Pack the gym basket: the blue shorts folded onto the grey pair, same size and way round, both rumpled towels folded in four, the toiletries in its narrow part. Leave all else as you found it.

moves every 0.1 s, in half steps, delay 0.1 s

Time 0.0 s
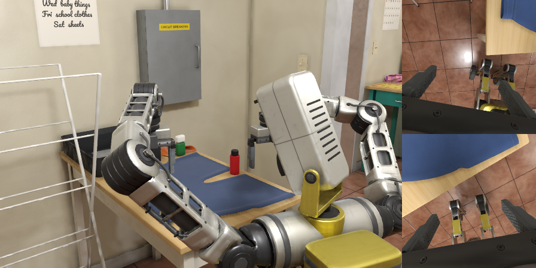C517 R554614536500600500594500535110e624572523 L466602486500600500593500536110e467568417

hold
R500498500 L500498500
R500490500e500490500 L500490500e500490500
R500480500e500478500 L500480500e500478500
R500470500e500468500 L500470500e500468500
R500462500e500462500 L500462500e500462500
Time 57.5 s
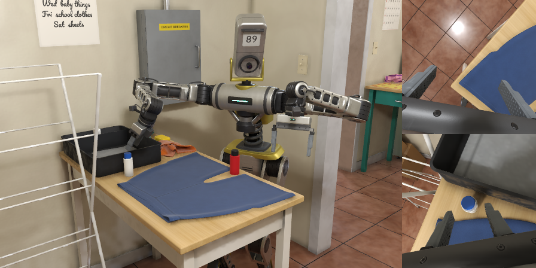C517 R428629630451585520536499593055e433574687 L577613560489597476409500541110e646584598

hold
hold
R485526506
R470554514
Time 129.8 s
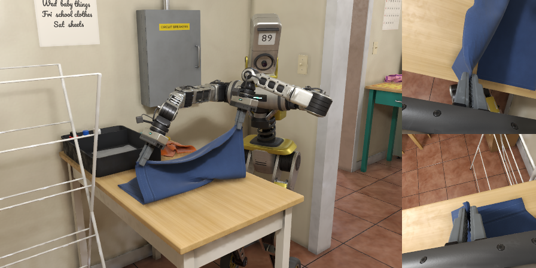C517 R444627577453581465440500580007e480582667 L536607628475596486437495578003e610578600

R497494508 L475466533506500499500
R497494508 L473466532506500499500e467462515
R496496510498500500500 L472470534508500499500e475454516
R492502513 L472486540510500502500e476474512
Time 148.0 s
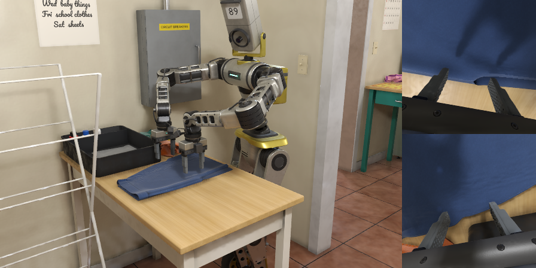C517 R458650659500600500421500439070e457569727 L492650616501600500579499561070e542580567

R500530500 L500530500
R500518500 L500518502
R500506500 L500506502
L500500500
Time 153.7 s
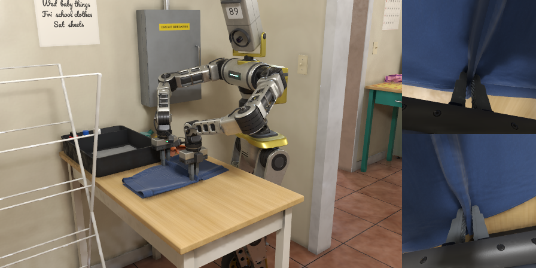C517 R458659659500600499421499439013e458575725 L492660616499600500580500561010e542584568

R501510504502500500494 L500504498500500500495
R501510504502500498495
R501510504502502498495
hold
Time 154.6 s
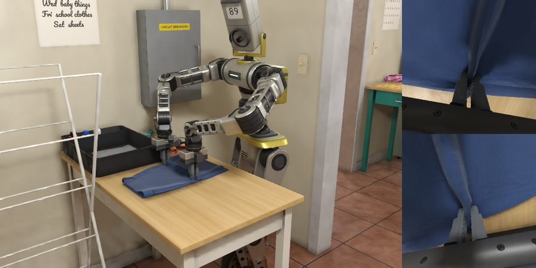C517 R458659659499600499421499439009e458575725 L492660616499600500580501560008e542584568

R500462502e495474507 L500458500500498498500
R500456502e495472507 L500456502
R500458502e495470503 L498456500
R500458500e497476506 L500458500
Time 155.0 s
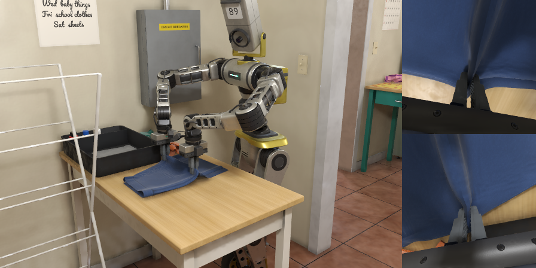C517 R458652660500600500421500439008e457571727 L492652616500600500579500561008e542581567

R500458502502500498500e497478504 L500458500
R502458502 L500456500498500500500
R498452500497500504500 L498452498497500504500
R497446495493500509500 L496446497496500510500
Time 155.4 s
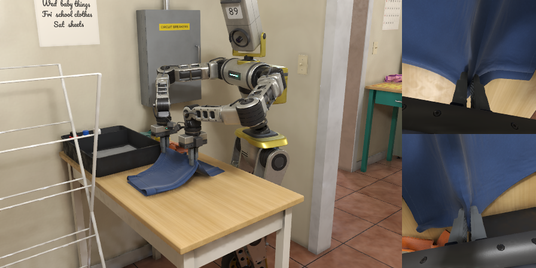C517 R459643660501600501421501439008e456566728 L492642616500600500579500561008e542577566

R497444495492500511500 L496444497496500512500e507472491
R494444497492500511500 L496444497496500512500e507470491
R494444497492500511500 L496444497496500514500e507472493
R496444497492500511500 L496444497496500514500
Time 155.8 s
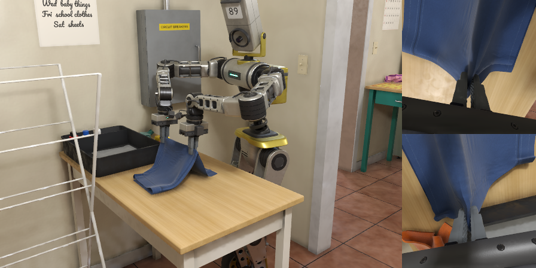C517 R458631659493600495421492439008e456559732 L491630615492600497579508561008e544571564

R497442495492500511500 L494442497496500514500
R494442497492500513500 L494442497496500514500
R490444498490500513500 L490444498496500514500
R484446498490500513500e505466521 L486446500498500516500
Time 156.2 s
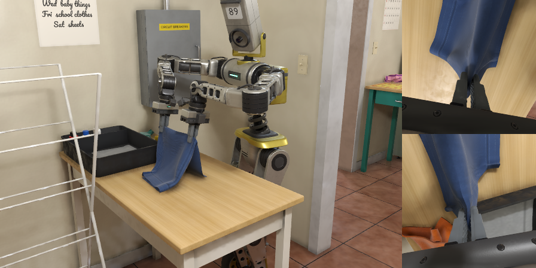C517 R457618658485598489422481440008e456553735 L490617615481598494578519560008e546566563

R482446499490500513500 L482446499498500516500
R482446499490500513500 L482446499498500516500
R482446499490500515500 L482446501498500516500
R484446500490500515500 L482446499497500518500
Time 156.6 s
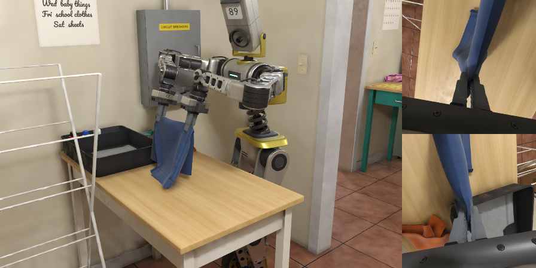C517 R453606658476595481425469442008e457546739 L486605615470595492575529560007e546561562

R484446500490500515500 L484446500497500518500
R482446499490500513500 L484444500497500518500
R482444499490500513500 L484444502497500518500e502474500
R484448500492500513500 L484450500498500516500
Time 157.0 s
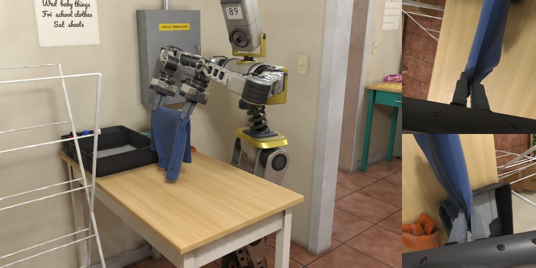C517 R449594658466590474428457445008e458542744 L483593615458590490570539559007e546557562

R490468500495500509500 L490468500498500510500
hold
hold
hold
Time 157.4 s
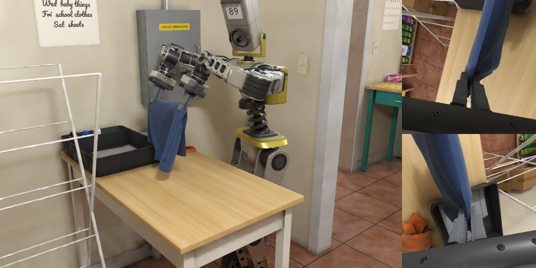C517 R447587658461587470431451447008e459540746 L480586615452587489567545559007e546554563

hold
hold
hold
hold
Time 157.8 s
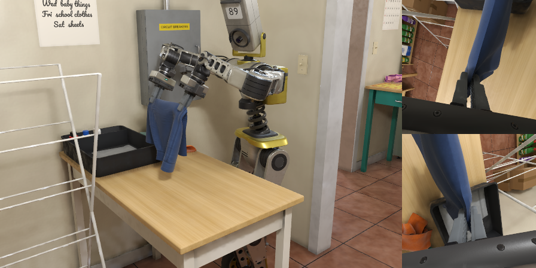C517 R447587658461587470431451447008e459540746 L480587615452587489567545559007e546554563

hold
hold
hold
hold
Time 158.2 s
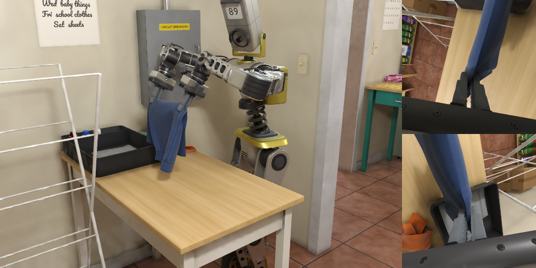C517 R447587658461587470431451447008e459540746 L480587615452587489567545559007e546554563

hold
hold
hold
hold
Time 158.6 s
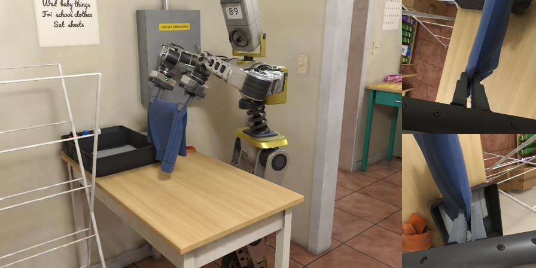C517 R447588658461587470431451447008e459540746 L480587615452587489567545559007e546554563

hold
hold
hold
hold
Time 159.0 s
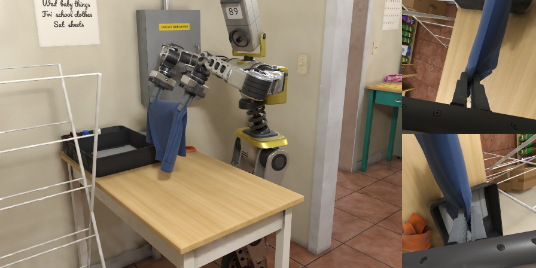C517 R447588658461587470431451447008e459540746 L480587615452587489567545559007e546554563

hold
hold
hold
hold
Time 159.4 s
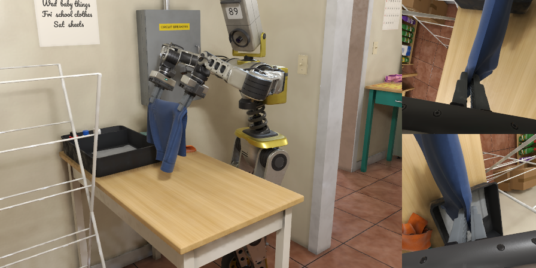C517 R447588658461587470431451447008e459540746 L480587615452587489567545559007e546554563

hold
hold
hold
hold
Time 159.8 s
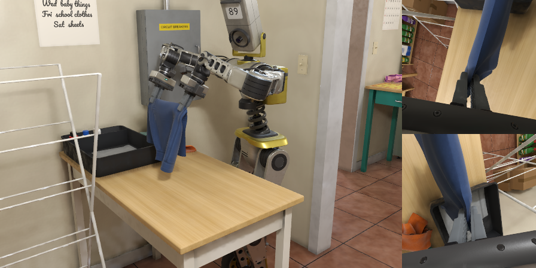C517 R447587658461587470431451447008e459540746 L480587615452587489567545559007e546554563

hold
hold
hold
hold
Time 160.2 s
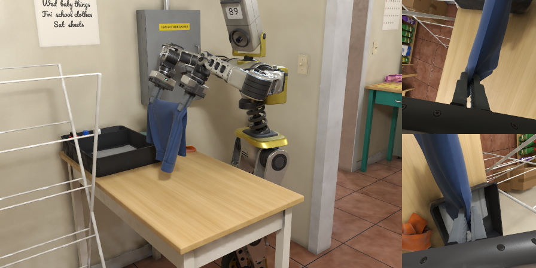C517 R447588658461587470431451447008e459540746 L480587615452587489567545559007e546554563

hold
hold
hold
hold
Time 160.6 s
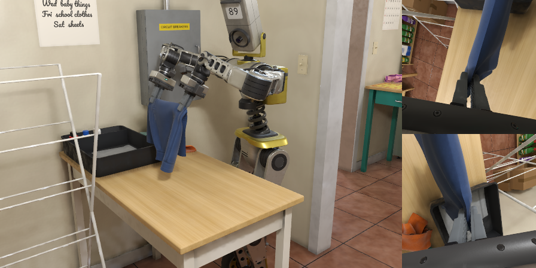C517 R447588658461587470431451447008e459540746 L480587615452587489567545559007e546554563

hold
hold
hold
hold
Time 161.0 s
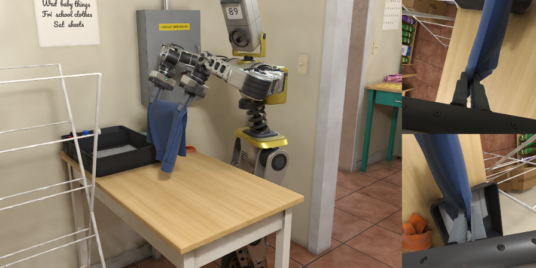C517 R447588658461587470431451447008e459540746 L480587615452587489567545559007e546554563

hold
hold
hold
hold
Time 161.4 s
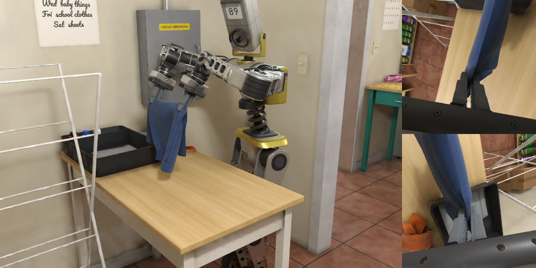C517 R447588658461587470431451447008e459540746 L480587615452587489567545559007e546554563

hold
R490480498497500504500 L490482498499500506500
R478462499495500505500 L478464497500502510500
R474456500495500505500 L474458498500502512500
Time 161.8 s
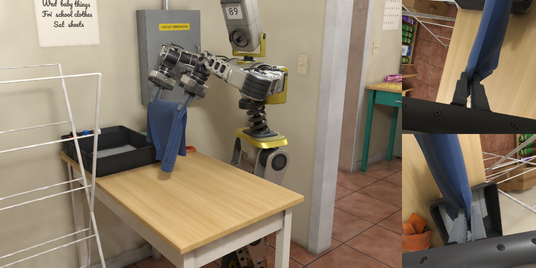C517 R446586657460587470432450447008e460540746 L479585615451586489567546559007e546554563

R474458500497500506500 L474460498500500512500
R472458498495500505500e507482505 L474460498500500512500
R472458500495500507500 L472460500500502512500
R461462506495500507500 L463464506500502512500
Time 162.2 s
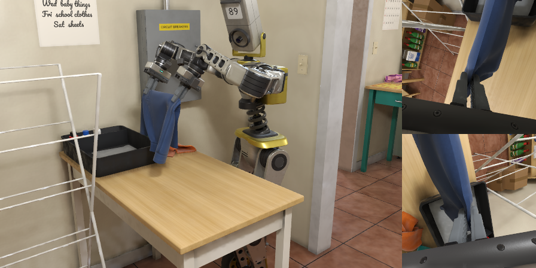C517 R441578657458584467433447448008e461537747 L474578614444582489564551558007e545552563

R450468512495500507500 L451470513498500512500
R445474516495500507500 L445472516498500510500
R445474516495500507500 L445472516498500510500
R445472516495500507500 L447472516498500510500
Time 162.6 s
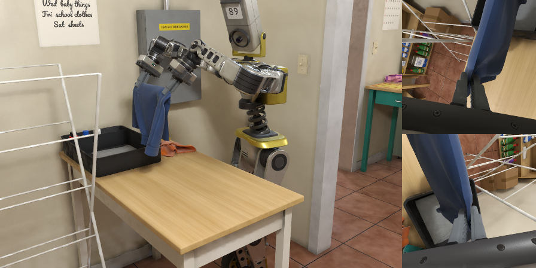C517 R431570659453581464436441451008e461536750 L464570616437577489560556557007e539549567

R447474516495500507500 L447474516498500510500
R444484520497502508500 L444484520498500510500e468488523
R442494523499502506500 L444494522501500508500
R442500523499502506500 L444498524501500506500
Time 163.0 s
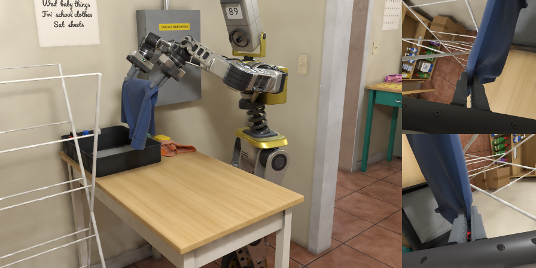C517 R418565663449577462439436453008e462537753 L451565620432573488556561557007e531547572

R444500522499502506500 L444500524499500506500
R444500524501502508500 L444500524499500508500
R442498523 L444500522501500508500
R442500523499500506500 L444500524501500506500
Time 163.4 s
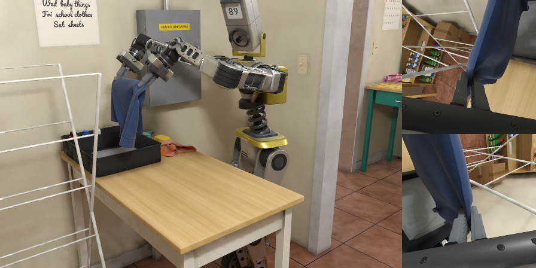C517 R406565668446575462441434453008e461540754 L439565625429570488553563556007e523547579

R442500521499500508500e500500500 L444500524501500506500
R444498524501502508500e499500496 L444500524501502506500
R444496524499502506500e495504491 L444500522501502506500
R444500524499502506500 L444500522501500508500
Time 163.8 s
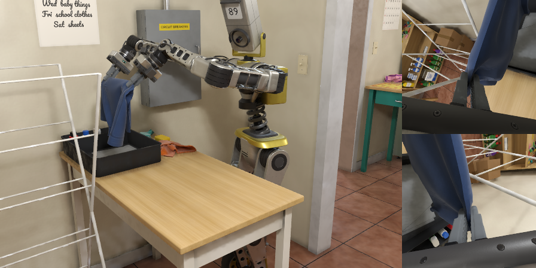C517 R393565673442573463444432453008e461541753 L426565630427567489551565557007e515548586

R444500524499502508500 L444500524501500508500
R450500521501502508500 L452500523
R458502520501502506500 L458500520501500506500
R462504520499502506500 L462502520
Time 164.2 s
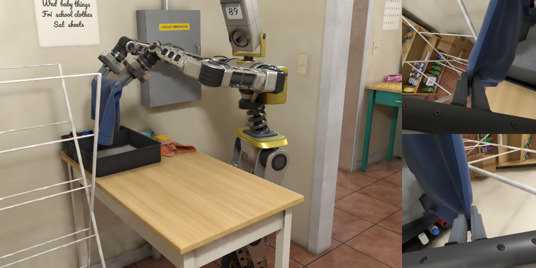C517 R381565677439570463446429454008e460543751 L414565635424564490549566557007e509548595

R462504522499502506500 L462504520501502504500
R460504524501500506500 L462504522501502506500
R460502522501500506500 L462504520
R462502520499502508500 L462504520501500504500
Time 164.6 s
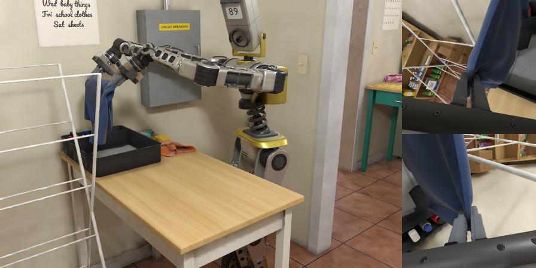C517 R372566682436568464449427454008e459545750 L405566639422562491547568557007e505549603

R462504520499502508500 L462502520501500506500
R460504522501502506500 L462502520
R462506520501502506500 L465506519501500504500
R472518508 L474518508
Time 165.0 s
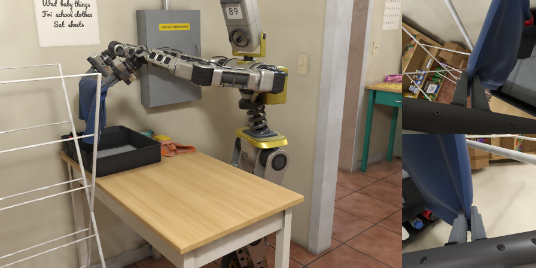C517 R364567687433565464451425455008e458547747 L397567644420560491545569557007e502550613

R484532498499500504500 L484532496
R489538490 L489538490
R489538492497500504500 L489540490e498514500
R489538492e497512493 L489538492
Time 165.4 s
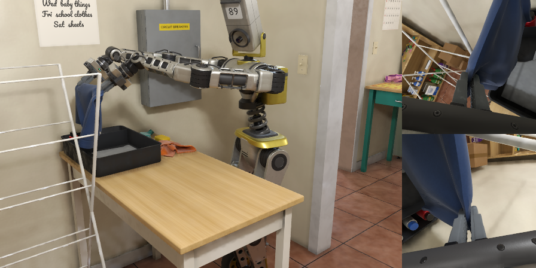C517 R359573687432564464453424455008e457550745 L392573644420559492545569557007e500554617

R489538492e498510490 L489536490
R489538490499502504500 L489538490
R489538492 L491536491
R493522495500500502500 L495522495
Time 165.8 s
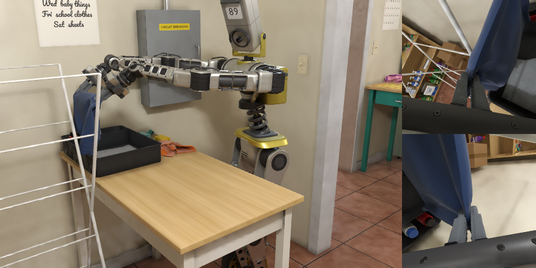C517 R357581685431562464454423456008e456554743 L390581642420559492544569557007e500557618

L498506498
hold
hold
hold
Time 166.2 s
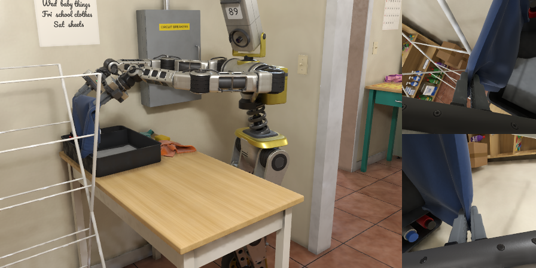C517 R356585684430562464454423456008e456555741 L389585641420559492544569557007e500559618

hold
R500498502
L500496498
hold
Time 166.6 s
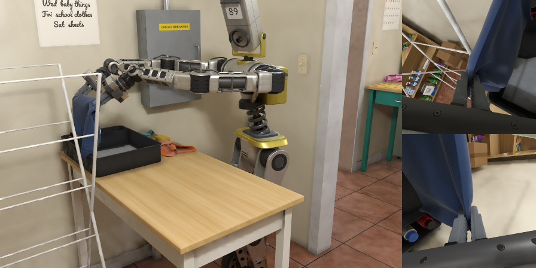C517 R356585684430562464454423456008e456555741 L389585642420559492545569557007e500559618

hold
hold
hold
hold
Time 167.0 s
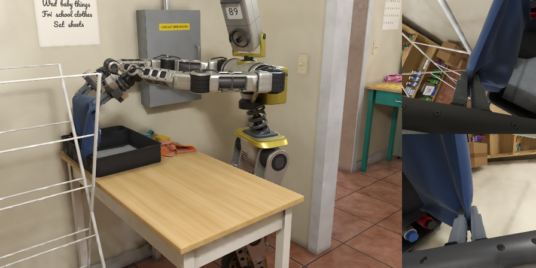C517 R356585684430562464454423456008e456555741 L389585641420559492545569557007e500558618

hold
hold
hold
hold
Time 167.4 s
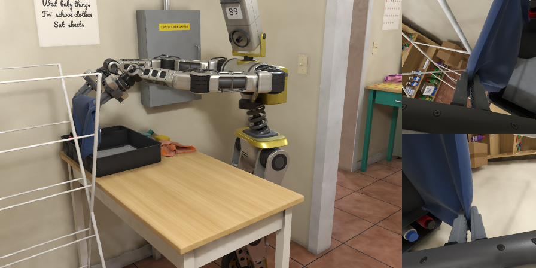C517 R356585684430562464454423456008e456555741 L389585641420559492544569557007e500558618

hold
hold
hold
hold
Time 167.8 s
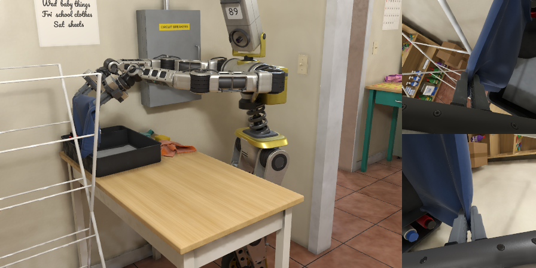C517 R356585684430562464454423456008e456555741 L389585641420559492544569557007e500558618

hold
hold
hold
hold
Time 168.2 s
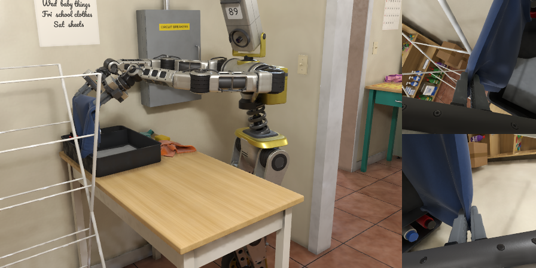C517 R356585684430562464454423456008e456555741 L389585641420559492545569557007e500558618

R504476503 L506476503
R507454507500500500500 L509454507
R509442509 L511442508
R509446509 L511444508
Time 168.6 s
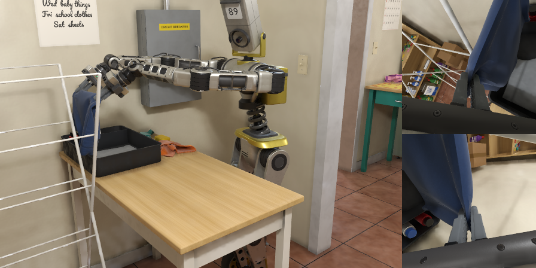C517 R357580685430562464454423456008e456553742 L390580642420559492544569557007e500556618

R509448507500500498500 L509446505500502502500
R509450509 L509450507
R514464512502500498500 L515464510502500498500
R518482515503502496500 L520480515501500496500
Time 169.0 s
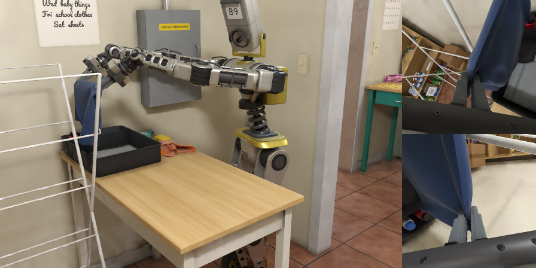C517 R359569687431563464453423456008e457548743 L392569644419559492545569557007e500551618

R520494517503502494500 L522490516501500494500
R520492515503500494500 L522492514501500494500
R522492518503500496500 L522492516501500496500
R520494515503500496500 L520492515501500496500
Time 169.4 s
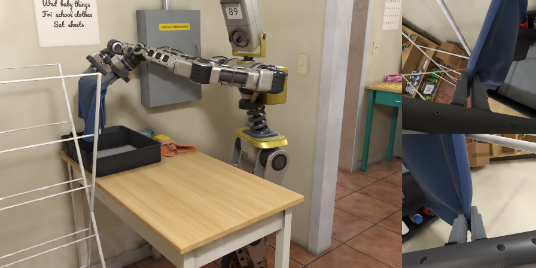C517 R363565691434567465450426455008e458546748 L397566647422563493548566558007e501549617

R511500510503500496500 L513498508501498496500
R504506503 L504506503
R500510500 L500512500500500498500
R498512502500500500500 L500512500
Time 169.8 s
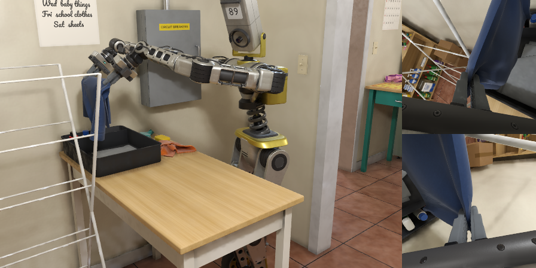C517 R366566692435568466448428454008e459546751 L399566649424564493549565558007e501548617

R500512500500500498500 L500510500
R500512500 L500512500500500500500
R498522500e500498502 L500522498
R498532500502500500500e499506504 L500530498500500498500
